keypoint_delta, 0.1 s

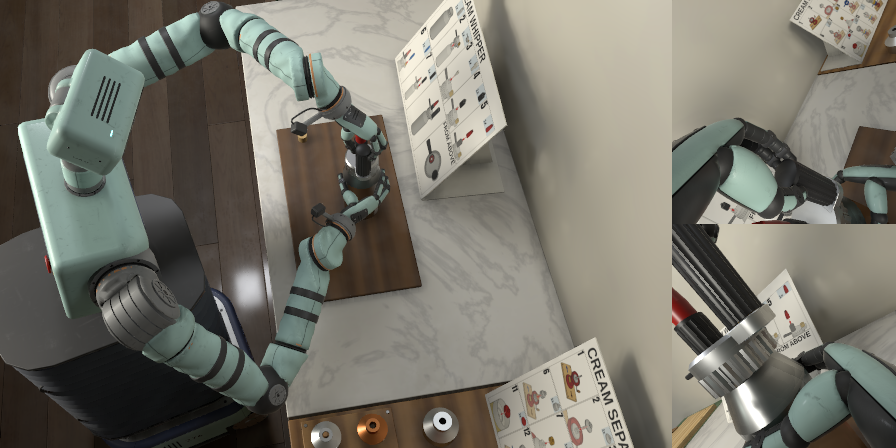R 20 1335 846, -7 9 99, 100 0 7, 74, tips 13 -4 105, 18 84 106, 4 83 106. L 20 1191 810, 3 100 0, -96 3 29, 22, tips 12 -23 104, 20 -58 105, 4 -57 105. Base. Camera 1469, -2 88 48, 100 3 0

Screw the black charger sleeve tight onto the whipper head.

R501500501513501501484501499t503541497i500476502m500485500 L502501503517499503476500491t501480493i499510497m500510496 B500500500
